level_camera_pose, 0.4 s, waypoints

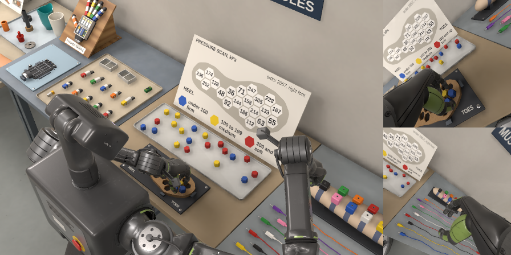R 230 1014 768, -15 98 -11, 70 18 69, 38, tips 15 21 124, 24 73 125, 6 73 125, -10 40 66, -21 39 59. L -92 1317 1014, 0 100 -1, -71 -1 -70, 19, tips 15 -23 125, 15 -71 125, 6 -43 74, -10 -40 66, -21 -39 60. Base. Camera 1373, -3 71 70, 100 4 0
R558754442485598489570518569038t500500500i500500500m500500500r500500500l500500500 L477829503500600499429499430019t500500500i500500500m500500500r500500500l500500500 B500500500

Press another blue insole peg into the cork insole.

R557753442485598489570518569038i500501500 L473831501500600500429499430019m500499500
